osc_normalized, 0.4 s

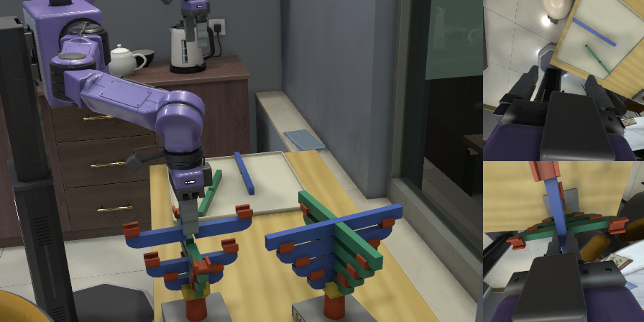R 108 -836 233, 0 0 -100, -16 -99 0, 15. L 421 -54 402, 0 0 -100, 0 -100 0, 94. Base. Camera -189 -1789 772, 36 85 -39, 91 -41 -4

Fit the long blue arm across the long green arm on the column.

[-0.003, 0.004, -0.103, 0.000, 0.000, 0.007, 1.00, 0.000, 0.000, 0.000, 0.000, 0.000, 0.000, -1.00, 0.000, 0.000, 0.000]
